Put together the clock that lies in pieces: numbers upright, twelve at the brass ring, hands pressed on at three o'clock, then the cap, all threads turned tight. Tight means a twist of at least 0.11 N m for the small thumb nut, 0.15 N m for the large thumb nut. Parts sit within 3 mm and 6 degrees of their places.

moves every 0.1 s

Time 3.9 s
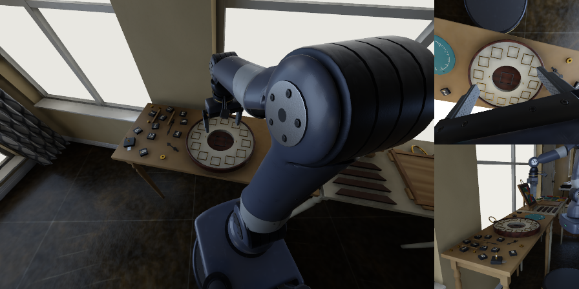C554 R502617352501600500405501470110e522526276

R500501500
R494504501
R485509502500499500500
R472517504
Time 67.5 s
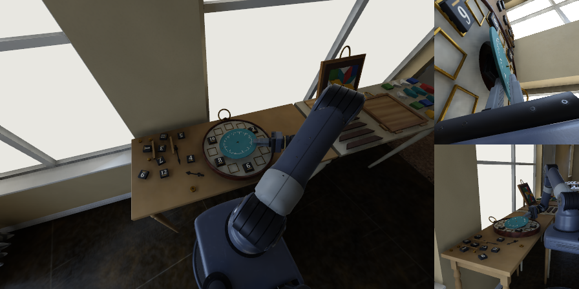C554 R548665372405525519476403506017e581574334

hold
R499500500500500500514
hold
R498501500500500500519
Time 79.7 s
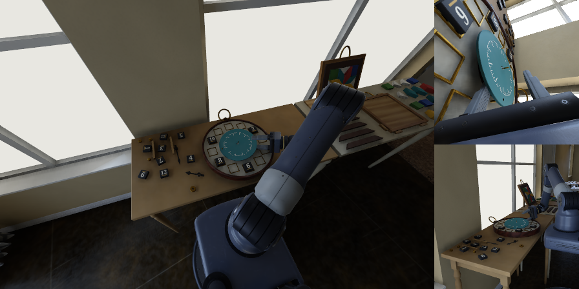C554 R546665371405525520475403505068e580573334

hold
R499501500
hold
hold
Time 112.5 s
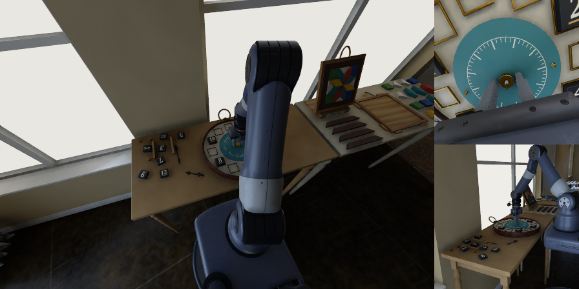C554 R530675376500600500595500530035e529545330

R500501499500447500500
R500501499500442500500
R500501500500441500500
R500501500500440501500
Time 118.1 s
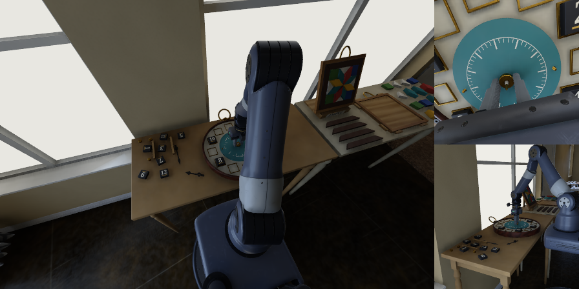C554 R530675376500600500597501526027e530545330

hold
hold
hold
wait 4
R501500499500500500510
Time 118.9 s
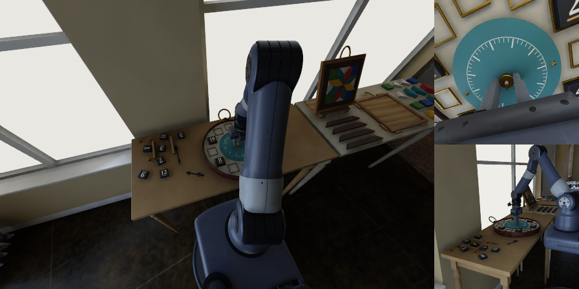C554 R530675376500600500598500522027e530545330

R501500499500500500508
hold
hold
R500501500500487500500
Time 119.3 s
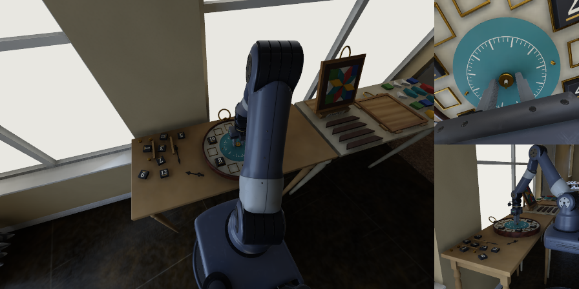C554 R530674376500600500597500524035e530545330

R500501500500463500500
R500501500500447500500
R500501500501442500500
R500501500501441500500
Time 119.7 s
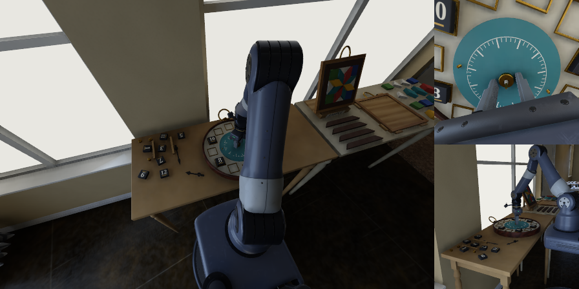C554 R530675376500600500552500585035e530545330

R500500499500440500500
R500500500500441500500
R500501500501440500500
R500501500501441500500
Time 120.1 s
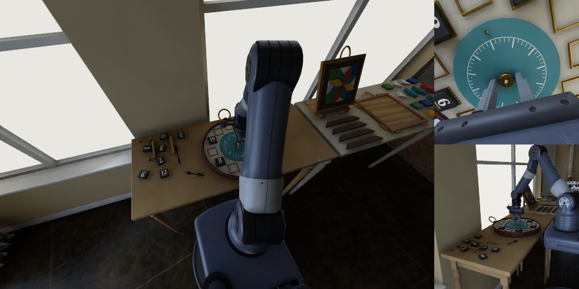C554 R530674376500600500477500597035e529545330

R500501499500440500500
R500501500500441500500
R500501500500441500500
R500501500500441500500
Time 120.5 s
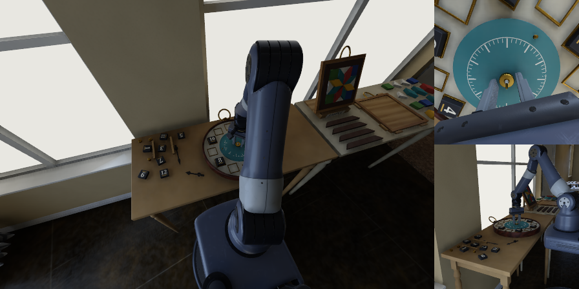C554 R530674376500600500409500542035e529545330

R500501499500441500500
R500501499501440500500
R500500500501441500500
R501500500500441500500
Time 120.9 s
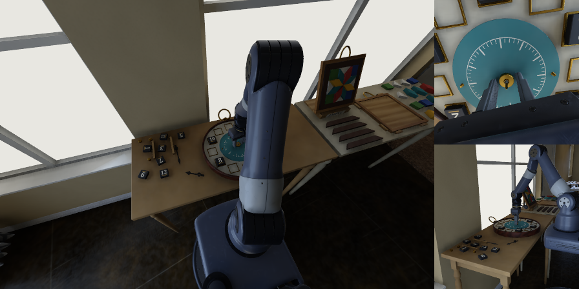C554 R530674376500600501416500446035e530545329

R501501500500441500500
R500501500500441500500
R500501500501441500500
R500501500501441500500
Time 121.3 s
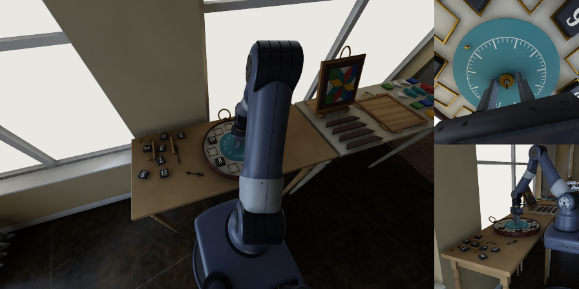C554 R530674376499600500489500401035e530545330

R500501499501441500500
R500501499500441500500
R500501500500441499500
R500501500501441500500
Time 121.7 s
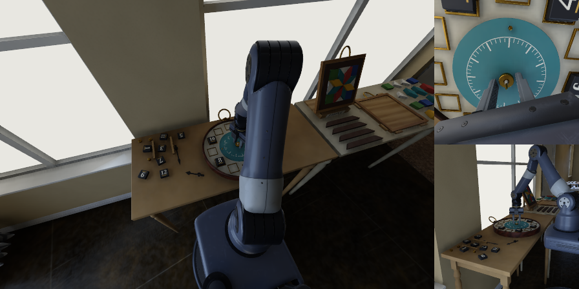C554 R530674376500600500571500430035e530545330

R500501500501440500500
R501500500500454500465
R500500500500478500500
hold
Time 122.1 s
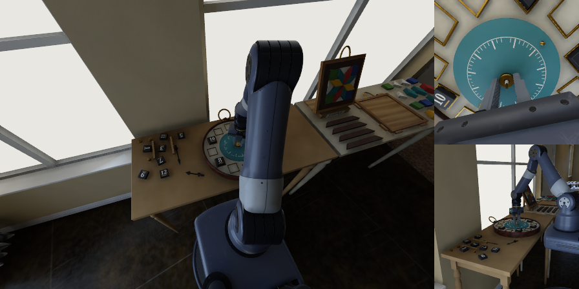C554 R530674376500600500597500476027e530545330

hold
hold
hold
R500501499500514500500
R500501499500537500500
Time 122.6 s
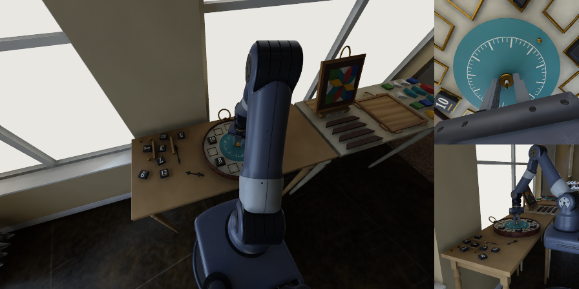C554 R530674376500600500592500461027e530545330

R500501499500554500500
R500501500500559500500
R500501500499559500500
R500501500499559501500
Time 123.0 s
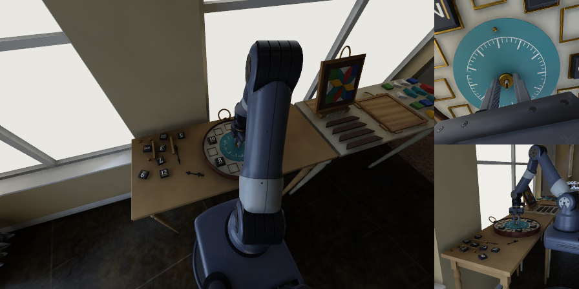C554 R530674376500600500528500404027e530545330

R500501499500560500500
R500501499500560500500
R500501499500559500500
R501501500499560500500
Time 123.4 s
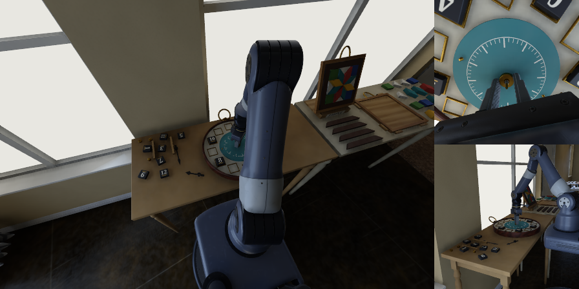C554 R530674376500600501443501418027e529545329

R501501500499560500500
R500501499500559500500
R500501500500558500500
R500501500500559501500
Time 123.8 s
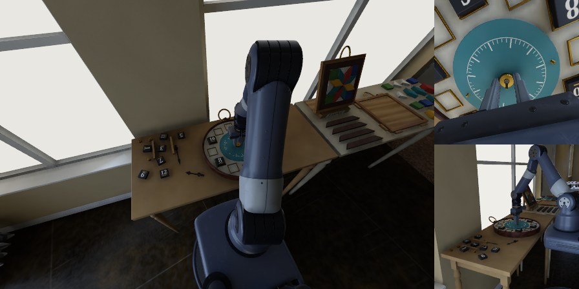C554 R530674376500600500400500494027e529545330

R500501500500561501500
R500501500500559500500
R500501500500559500500
R500501500500559500500
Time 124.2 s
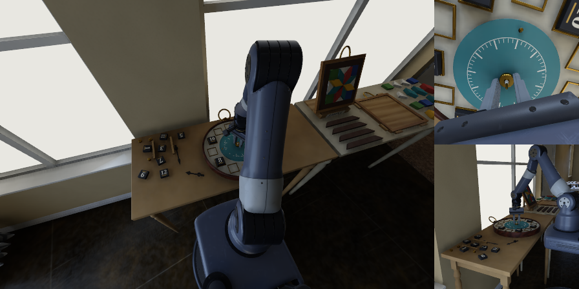C554 R530674376501600500433500574027e529545330

R501501500500559500500
R501501499500559500500
R501501499500559500500
R500501500500560500500
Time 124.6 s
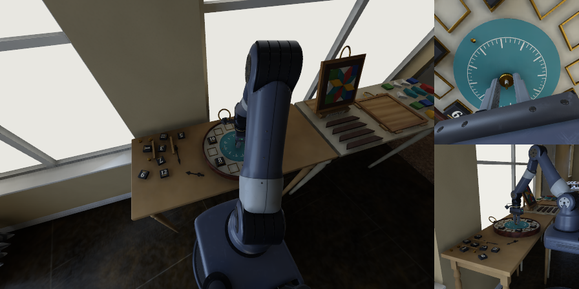C554 R530674376500600500516500599027e529545330

R500501500500559500500
R500501499500560500500
R500501499500559500500
R500501500500559500500
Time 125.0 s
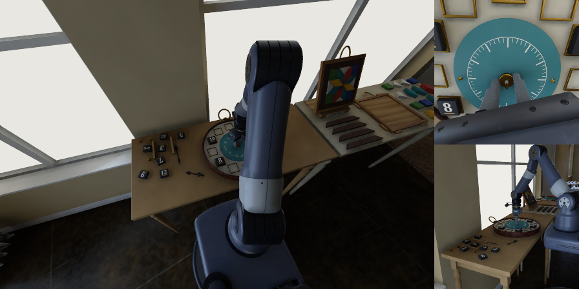C554 R530674376500600500587500549027e529545330

R501501500500546500500
R500500499500521500500
hold
R500501499500501500500
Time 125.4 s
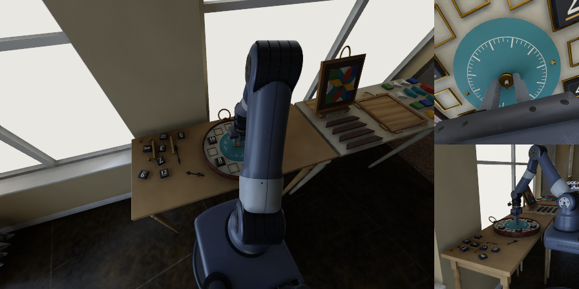C554 R530674376500600500598500521027e529545329

hold
hold
R501500500499499500510
R501500500499499500508
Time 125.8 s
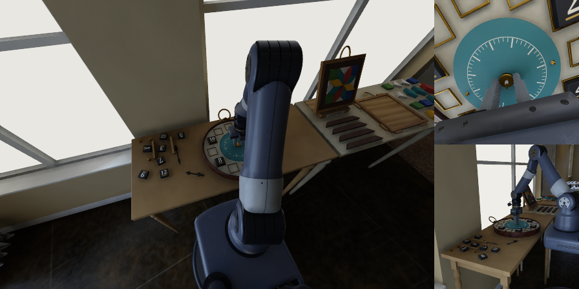C554 R530674376500600499598500521031e530545330

R500501500500500500500
hold
R500501499500488500500
R500501499500467500500
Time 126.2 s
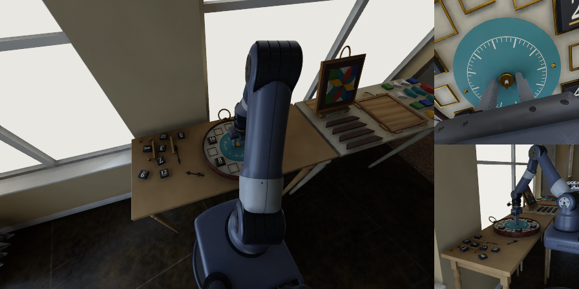C554 R530674375500600499594500534035e529545330

R500501500500452500500
R500501500500448501500
R500500500501448501500
R501500500501448500500
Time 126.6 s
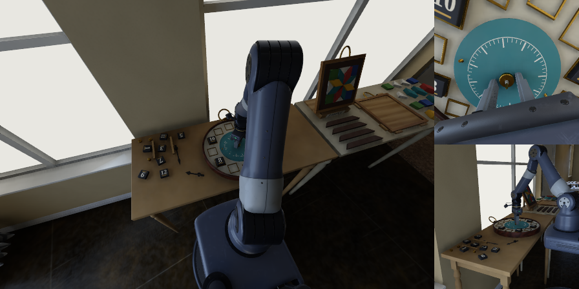C554 R530674376500600500543500590035e530545330

R501501500500448500500
R500501500500447500500
R500501500500447500500
R500501499500448500500
